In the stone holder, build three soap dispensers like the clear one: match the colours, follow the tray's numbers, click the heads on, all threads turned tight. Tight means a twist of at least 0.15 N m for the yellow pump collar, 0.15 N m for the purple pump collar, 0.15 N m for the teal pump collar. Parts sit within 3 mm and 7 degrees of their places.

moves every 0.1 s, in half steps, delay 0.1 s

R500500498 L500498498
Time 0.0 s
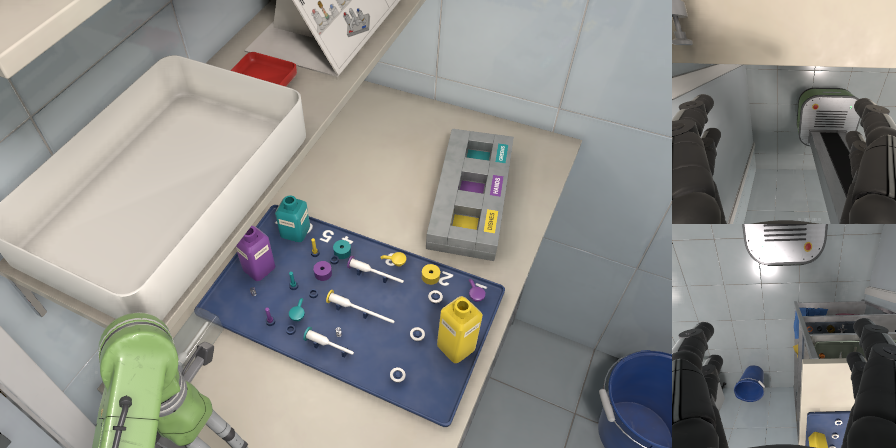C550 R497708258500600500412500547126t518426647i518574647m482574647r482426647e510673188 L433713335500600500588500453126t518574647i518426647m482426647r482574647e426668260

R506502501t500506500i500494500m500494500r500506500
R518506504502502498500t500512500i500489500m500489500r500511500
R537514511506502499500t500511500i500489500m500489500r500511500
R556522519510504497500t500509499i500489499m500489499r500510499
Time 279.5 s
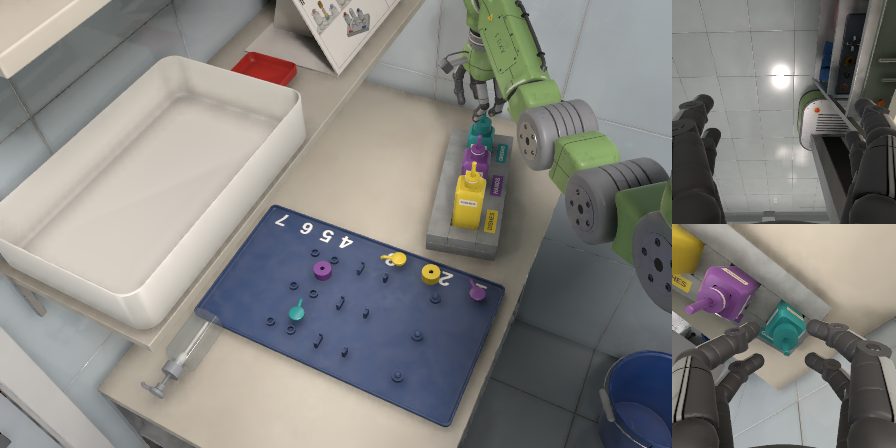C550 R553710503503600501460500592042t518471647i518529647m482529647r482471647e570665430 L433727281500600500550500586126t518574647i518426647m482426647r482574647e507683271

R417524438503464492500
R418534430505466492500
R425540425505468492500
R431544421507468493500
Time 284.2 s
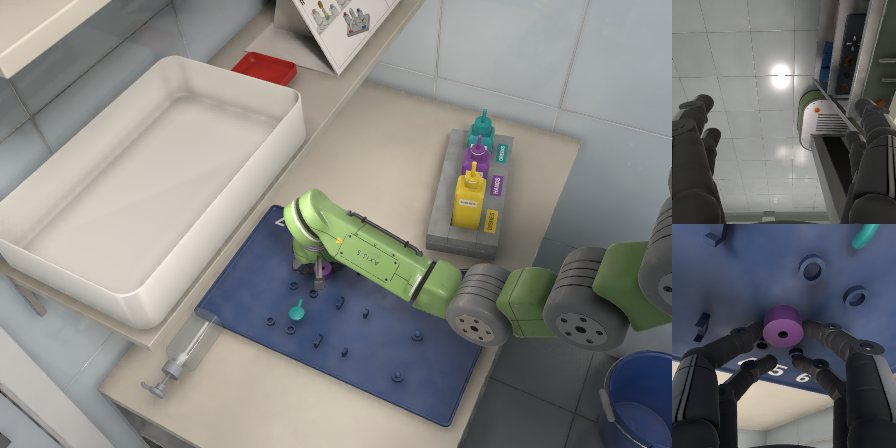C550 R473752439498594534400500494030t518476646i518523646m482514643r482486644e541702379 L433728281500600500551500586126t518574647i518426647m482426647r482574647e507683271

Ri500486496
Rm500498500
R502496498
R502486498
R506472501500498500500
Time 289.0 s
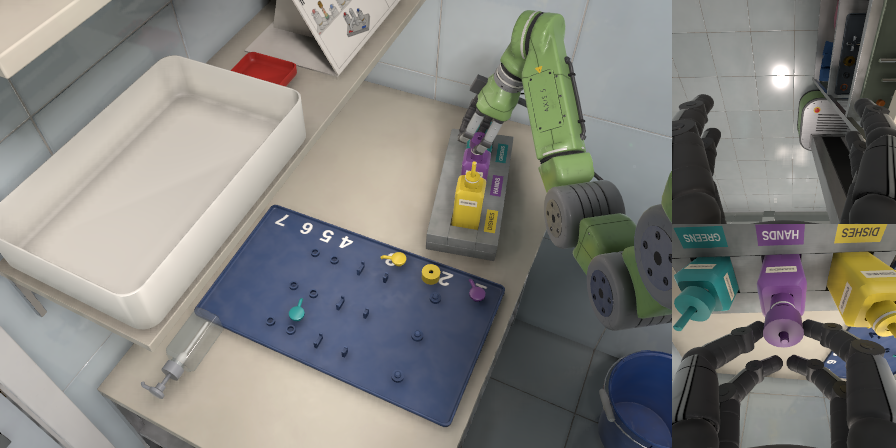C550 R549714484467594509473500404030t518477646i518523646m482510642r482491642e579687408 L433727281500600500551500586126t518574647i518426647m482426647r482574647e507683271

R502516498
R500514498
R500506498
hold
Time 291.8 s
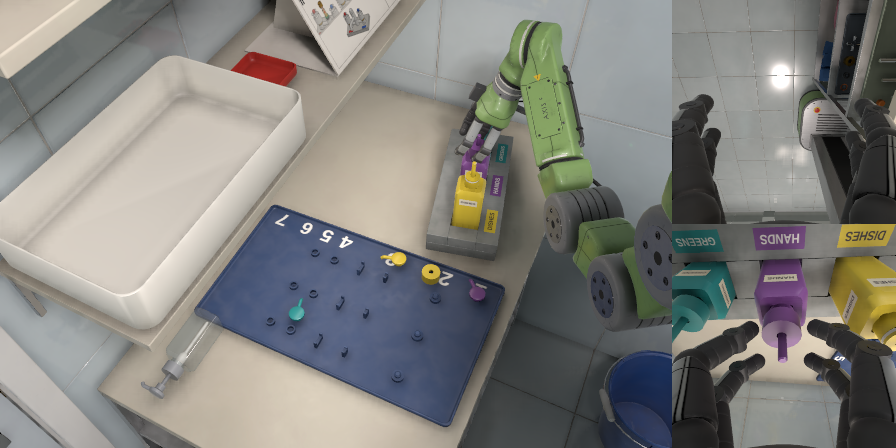C550 R549717483468594509473500404044t518470647i518530647m482528646r482472646e579688408 L433727281500600500551500586126t518574647i518426647m482426647r482574647e507683271

R508500497492500473500r500499500
R510500497493500469500
R511500495493500469500
R508500497492500475500
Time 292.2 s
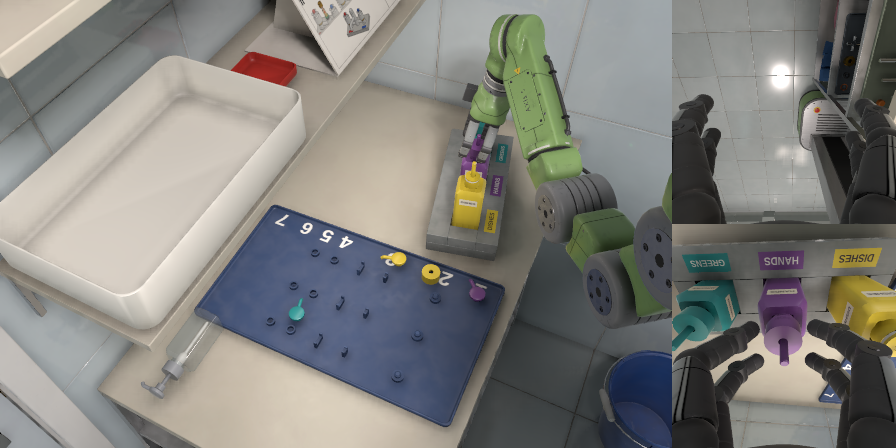C550 R552718483485599504473500404044t518470647i518530647m482529646r482471647e575683410 L433727281500600500550500586126t518574647i518426647m482426647r482574647e507683271

R506500497494498481500
R504498496497470488500
R502498496501432494500
R502498496502410500500
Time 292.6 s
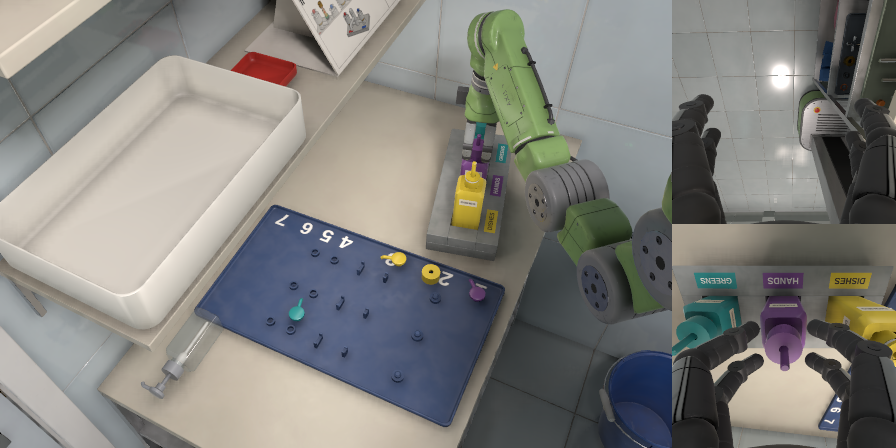C550 R553718483500600500481499402044t518470647i518530647m482529646r482470647e572678411 L433727281500600500551500586126t518574647i518426647m482426647r482574647e507683271

R502498496500402500500
R500498498500402500500
R500498498500402500500
R500498498500402500500
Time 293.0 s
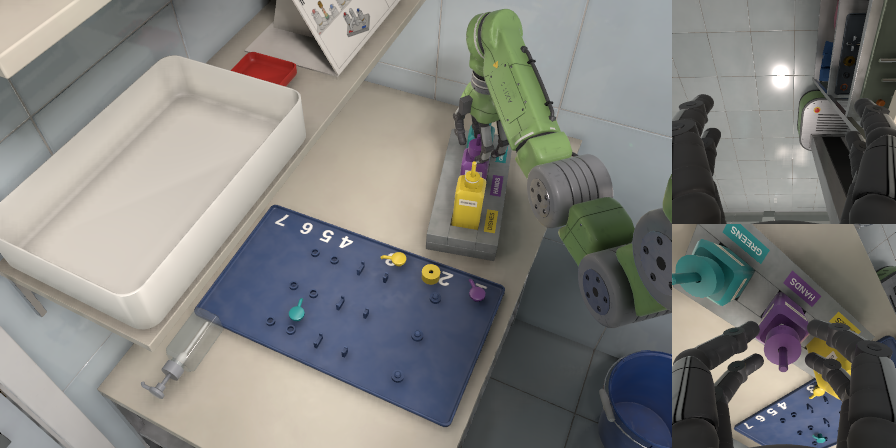C550 R553718483500600500549500413044t518470647i518530647m482529646r482470647e572674410 L433727281500600500551500586126t518574647i518426647m482426647r482574647e507683271

R500498498500404500500
R500498496500432502500
R502498496502470502500
hold
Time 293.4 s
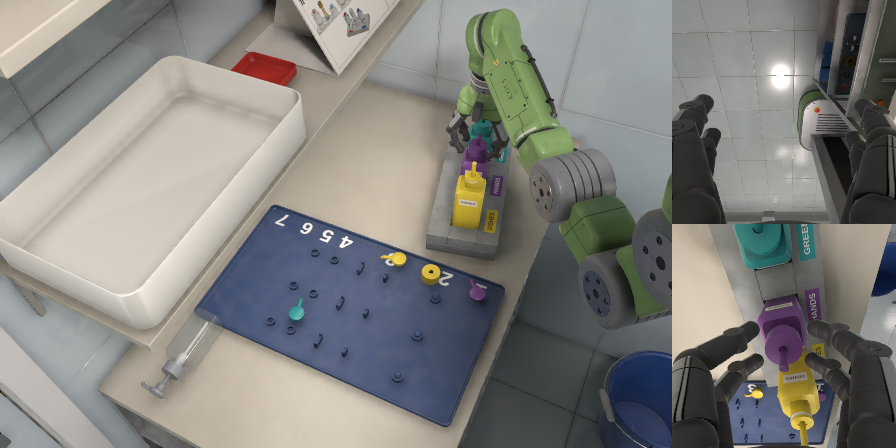C550 R553718483500600499591500460044t518470647i518530647m482529646r482470647e572671410 L433727281500600500551500586126t518574647i518426647m482426647r482574647e507683271

R502498498500500500500t500501500i500498500m500499500r500501500
Rt500505500i500494500m500495500r500505500
R500498498
Rt500505500i500494500m500495500r500505500
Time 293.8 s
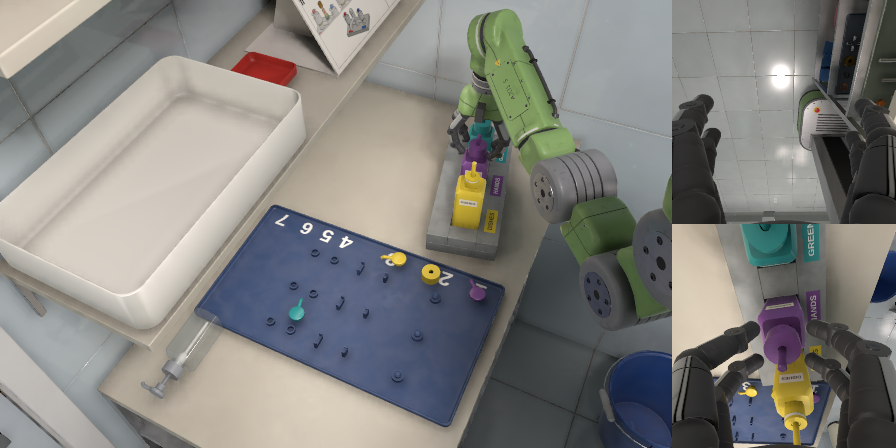C550 R553718483500600500593500463040t518471647i518528647m482528646r482472647e572671409 L433727281500600500551500586126t518574647i518426647m482426647r482574647e507683271

Rt500505500i500494500m500495500r500505500
Rt500505500i500494500m500495500r500505500
Rt500505500i500494500m500495500r500505500
Rt500505500i500494500m500495500r500505500
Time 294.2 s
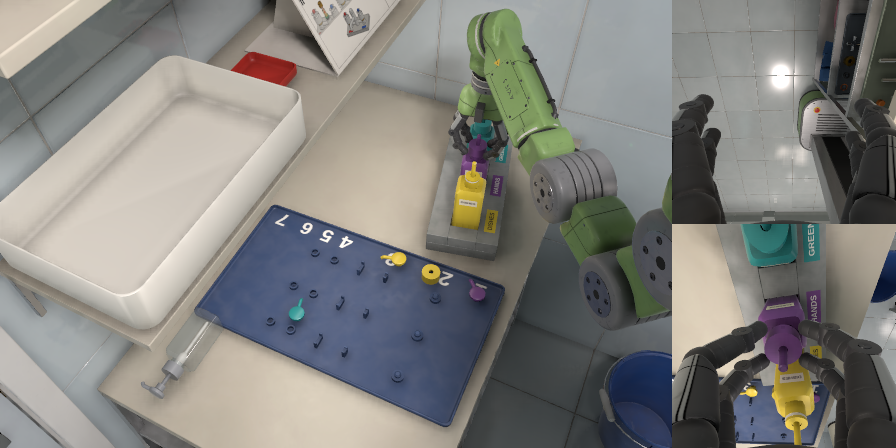C550 R553718483500600500593500462026t518478647i518521647m482522646r482478647e572671409 L433727281500600500551500586126t518574647i518426647m482426647r482574647e507683271

Rt500505500i500494500m500495500r500505500
Rt500505500i500494500m500495500r500505500
Rt500503500i500497500m500495500r500505500
Rt500499500i500499499m500495500r500501500
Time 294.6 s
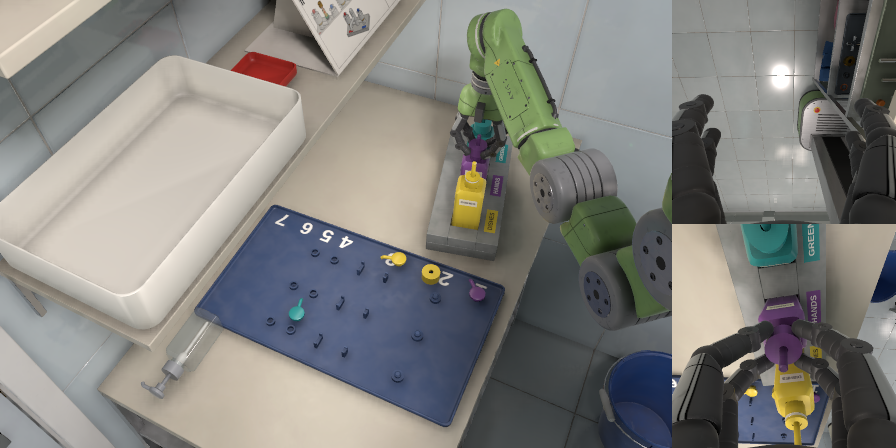C550 R553718483500600500593500462016t518483647i518515647m482516647r482483647e572671409 L433727281500600500551500586126t518574647i518426647m482426647r482574647e507683271

Rt500504498i500494497m500496498r500504498
Rt500508497i500488495m500492496r500509496
R502498498500502500500i500489496r500511496
R502498498500530500500m500492497
R500498498500572500500
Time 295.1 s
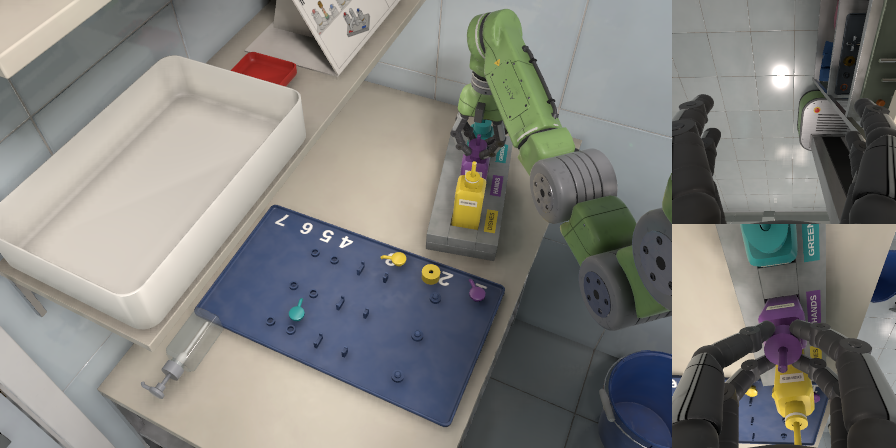C550 R553718483500600500592500462012t518485646i518513646m482514646r482484646e572671410 L433727281500600500551500586126t518574647i518426647m482426647r482574647e507683271

R500498496500598500500r500509497
R500498496500606500500t500507497i500489496m500491496
R500498496500606500500t500508497i500488496m500489496r500511496
R500498498500604500500t500509496i500486495m500488495r500512495
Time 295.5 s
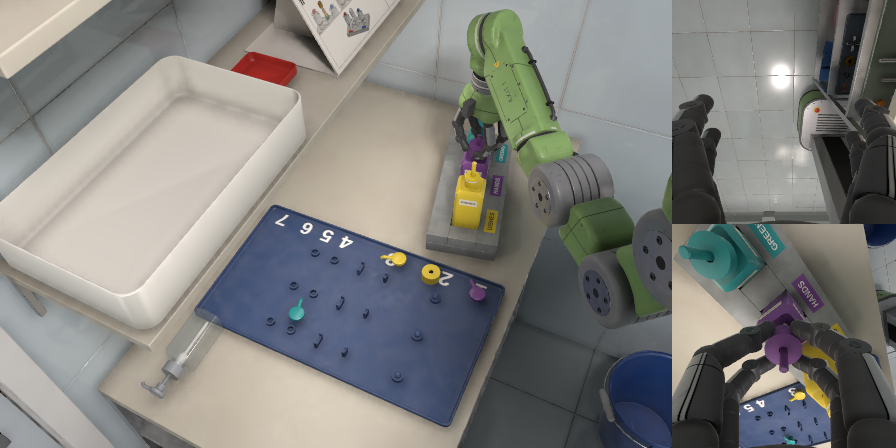C550 R553718483500600500552500414012t518485646i518513646m482514646r482485646e572675410 L433727281500600500551500586126t518574647i518426647m482426647r482574647e507683271

R502498498500604498500r500513495
R502498498500604500500
R500498498500606500500t500509497
R500498496500606500500
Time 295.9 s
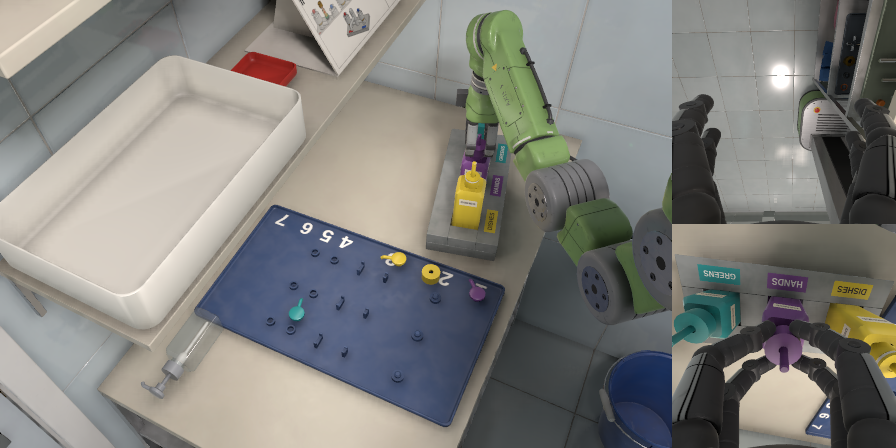C550 R553718483500600500477500403011t519485646i518513647m482514646r482485646e572678411 L433727281500600500551500586126t518574647i518426647m482426647r482574647e507683271

R500498496500604500500
R500498498500604500500
R502498498500606500500
R502498498500606500500
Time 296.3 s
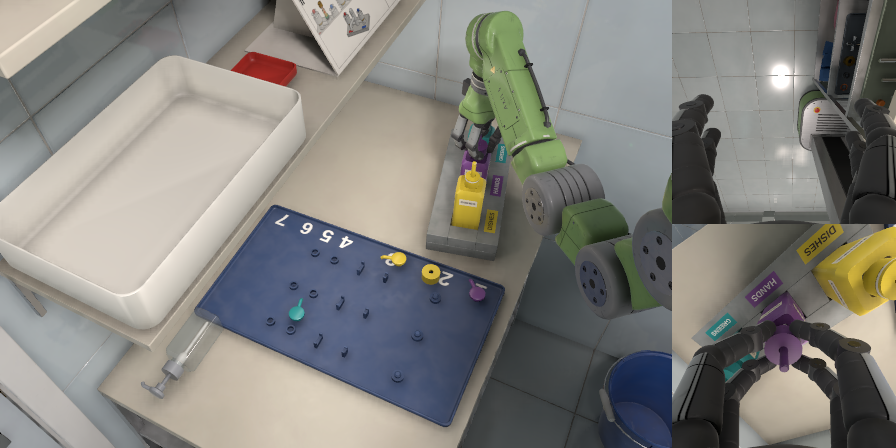C550 R553719483500600500415500447011t519486646i518513647m482514646r482485646e571682412 L433727281500600500551500586126t518574647i518426647m482426647r482574647e507683271

R502498496500604500500
R500496496500604500500
R500498498500606500500
R500498498500606500500
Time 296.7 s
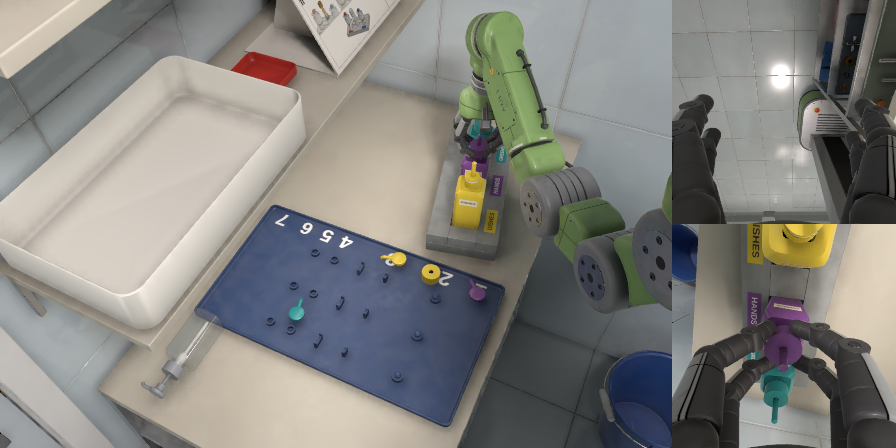C550 R553719483500600500402500522011t519485646i518513647m482514646r482485646e571684413 L433727281500600500551500586126t518574647i518426647m482426647r482574647e507683271

R502498496500604500500
R502498496502604500500
R502498496502606500500
R500498496500606500500
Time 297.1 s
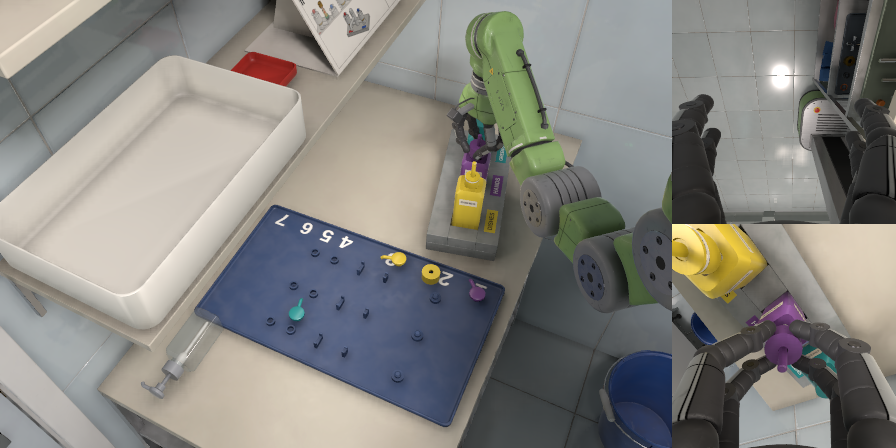C550 R553719483500600500446500584011t519486646i518513647m482514646r482485646e571684413 L433727281500600500551500586126t518574647i518426647m482426647r482574647e507683271

R500498498500606500500
R500498498500604500500t500508497i500488495m500490496r500511496
R502498496500574500500t500504498i500494498m500495498r500505498
R502496496500532500500t500499500i500501500m500501500r500499500
